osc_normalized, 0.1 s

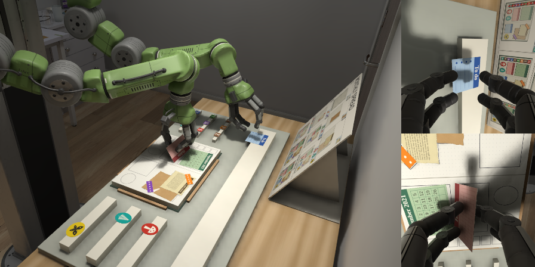R 448 105 67, -4 0 -100, -100 0 4, 3, tips 23 -12 146, 18 7 146, -18 41 147, -18 -20 147. L 617 305 87, 51 0 -86, 86 0 51, 29, tips 19 23 146, 18 -23 147, -18 -22 146, -18 23 147. Base. Camera 868 -663 657, -35 77 -53, 90 43 5

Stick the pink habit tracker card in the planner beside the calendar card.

[0.000, 0.000, 0.000, 0.000, 0.000, 0.000, 0.96, 0.000, 0.000, 0.000, 0.000, 0.019, 0.008, 0.000, 0.000, 0.000, 0.000, 0.000, 0.000, 0.000, 0.000, 0.000, 0.000, 0.000, 0.000, 0.53, 0.000, 0.000, 0.000, 0.000, 0.000, 0.000, 0.000, 0.000, 0.000, 0.000, 0.000, 0.000, 0.000, 0.000, 0.000]
